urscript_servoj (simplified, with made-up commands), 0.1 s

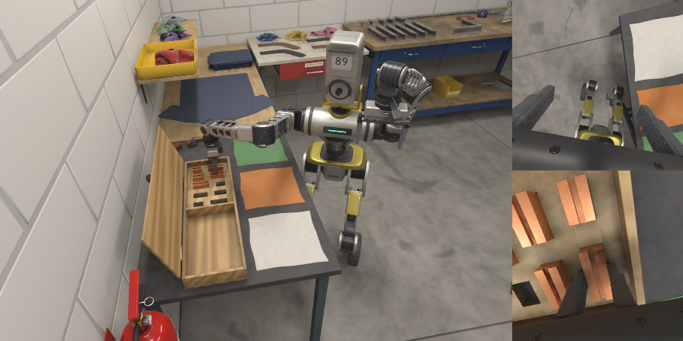R joints 108 3 96 112 -104 -77 -48, 243 -526 869, 0 0 -100, -90 -43 0, 28. L joints 151 5 -140 42 -24 115 -156, 444 139 1227, 0 0 -100, 0 -100 0, 110. Torso joints 292. Base. Camera 1338 53 1793, -74 -26 -62, -29 96 -5
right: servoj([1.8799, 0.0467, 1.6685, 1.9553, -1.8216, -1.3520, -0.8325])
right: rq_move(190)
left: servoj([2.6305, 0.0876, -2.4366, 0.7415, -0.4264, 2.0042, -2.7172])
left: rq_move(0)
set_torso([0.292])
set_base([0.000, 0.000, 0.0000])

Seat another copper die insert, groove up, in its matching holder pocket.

right: servoj([1.8827, 0.0451, 1.6635, 1.9560, -1.8250, -1.3552, -0.8324])
right: rq_move(254)
left: servoj([2.6319, 0.0894, -2.4367, 0.7447, -0.4264, 2.0029, -2.7169])
set_base([0.000, 0.000, 0.0004])
